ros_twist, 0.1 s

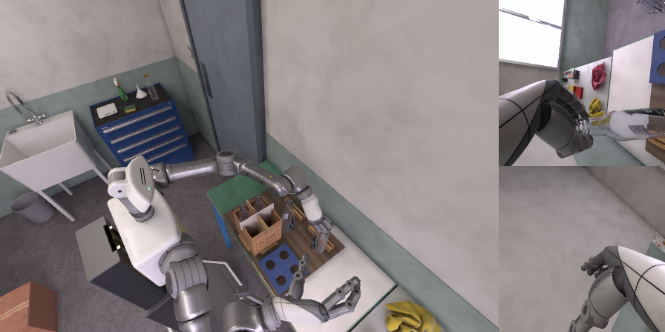R 342 -521 578, 98 21 1, 20 -94 27, 104, tips 9 -10 133, 25 112 135, 7 113 135, -11 113 131. L 586 -372 298, 50 -38 -78, 60 80 0, 25, tips 15 -31 134, 25 -73 136, 6 -71 136, -12 -66 131. Base. Camera 126 -576 1135, 38 57 -73, 78 -62 -8

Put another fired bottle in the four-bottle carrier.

right_twist: {linear: {x: -0.004, y: 0.000, z: 0.001}, angular: {x: 0.00, y: 0.00, z: 0.00}}
right_gripper: {position: 0.104}
right_thumb: {thumb_x: 0.000, thumb_y: 0.000, thumb_z: 0.000}
right_index: {index_x: 0.000, index_y: 0.000, index_z: 0.000}
right_middle: {middle_x: 0.000, middle_y: 0.000, middle_z: 0.000}
right_ring: {ring_x: 0.000, ring_y: 0.000, ring_z: 0.000}
left_twist: {linear: {x: -0.016, y: 0.030, z: 0.239}, angular: {x: -0.01, y: -0.04, z: -0.29}}
left_gripper: {position: 0.010}
left_thumb: {thumb_x: 0.000, thumb_y: 0.000, thumb_z: 0.000}
left_index: {index_x: 0.000, index_y: 0.000, index_z: 0.000}
left_middle: {middle_x: 0.000, middle_y: 0.000, middle_z: 0.000}
left_ring: {ring_x: 0.000, ring_y: 0.000, ring_z: 0.000}
cmd_vel: {linear: {x: 0.000, y: 0.000}, angular: {z: 0.00}}
